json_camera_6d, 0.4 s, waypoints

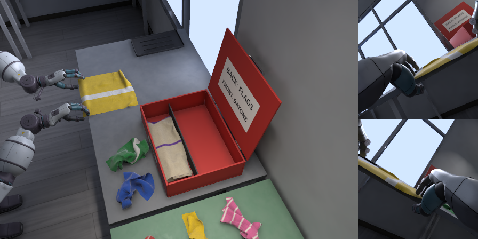R -500 -23 1633, 73 20 65, 60 -65 -48, 35, tips 21 30 153, 30 86 155, 6 86 155. L -579 -207 1783, 73 19 66, -60 64 47, 51, tips 21 -30 153, 29 -110 154, 6 -93 154. Base. Camera 1254, 0 -63 -78
{"right": {"position": [-0.500, -0.023, 1.633], "rotation": [-0.328, -0.738, 0.590, 0.596, -0.646, -0.476], "gripper": 0.035, "thumb": [0.021, 0.030, 0.153], "index": [0.030, 0.086, 0.155], "middle": [0.006, 0.086, 0.155]}, "left": {"position": [-0.579, -0.207, 1.783], "rotation": [0.330, 0.741, -0.584, -0.602, 0.642, 0.475], "gripper": 0.051, "thumb": [0.021, -0.030, 0.153], "index": [0.029, -0.110, 0.154], "middle": [0.006, -0.093, 0.154]}, "base": [0.000, 0.000, 0.000]}

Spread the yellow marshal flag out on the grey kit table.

{"right": {"position": [-0.500, -0.022, 1.633], "rotation": [-0.326, -0.737, 0.591, 0.611, -0.642, -0.463], "gripper": 0.033, "thumb": [0.022, 0.030, 0.153], "index": [0.030, 0.085, 0.154], "middle": [0.006, 0.084, 0.155]}, "left": {"position": [-0.579, -0.207, 1.784], "rotation": [0.330, 0.741, -0.584, -0.602, 0.642, 0.475], "gripper": 0.043, "thumb": [0.021, -0.030, 0.154], "index": [0.029, -0.099, 0.154], "middle": [0.006, -0.088, 0.155]}, "base": [0.000, 0.000, 0.000]}
